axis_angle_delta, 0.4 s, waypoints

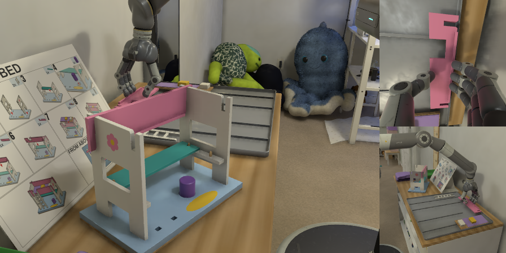R 803 -157 59, 12 3 -99, 99 -7 12, 35, tips 0 -30 176, 30 28 178, 0 28 178, -30 28 178. Base. Camera 415 998 429, 16 -91 -39, -98 -18 1

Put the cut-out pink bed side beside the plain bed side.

position: -2.4 5.6 9.9; rotation: -0.76 0.13 0.64 26.2; gripper: 2.0; thumb: 0.0 2.4 -0.9; index: 0.0 -1.2 -0.4; middle: 0.0 -1.2 -0.4; ring: 0.0 -1.3 -0.4
